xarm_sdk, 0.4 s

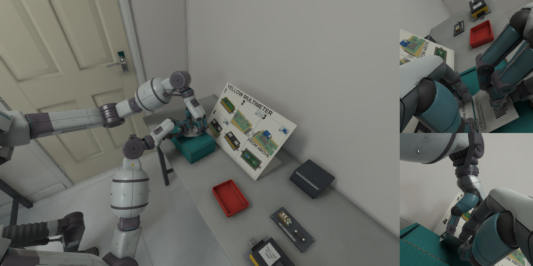R 806 59 915, 79 10 -61, 61 8 79, 4, tips 21 46 152, 30 69 154, 6 70 154. L 883 63 900, 0 0 -100, -31 95 0, 30, tips 21 -33 153, 30 -84 154, 6 -83 154. Base. Camera 567 -559 1516, 35 64 -68, 88 -47 1
right.set_servo_cartesian([806.4, 59.1, 915.3, 127.7, 0.1, 97.2])
right.set_gripper_position(25)
right.move_thumb(21.3, 45.6, 152.0)
right.move_index(29.8, 68.7, 153.7)
right.move_middle(5.6, 70.2, 154.4)
left.set_servo_cartesian([882.7, 63.4, 900.3, 179.9, 0.3, -162.1])
left.set_gripper_position(214)
left.move_thumb(21.3, -33.2, 153.3)
left.move_index(30.2, -84.0, 154.5)
left.move_middle(5.8, -83.1, 154.3)
base.move(0.0, 0.0, 0.0)

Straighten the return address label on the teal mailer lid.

right.set_servo_cartesian([809.1, 59.4, 915.9, 130.9, 0.0, 97.2])
right.set_gripper_position(92)
right.move_thumb(21.3, 40.4, 153.1)
right.move_index(29.8, 75.7, 154.6)
right.move_middle(5.6, 75.2, 154.4)
left.set_servo_cartesian([883.5, 63.7, 889.1, 179.9, -0.2, -161.9])
left.set_gripper_position(253)
left.move_thumb(24.3, -30.2, 154.3)
left.move_index(30.2, -84.0, 155.5)
left.move_middle(5.5, -87.9, 156.3)
base.move(0.1, -0.1, 0.0)
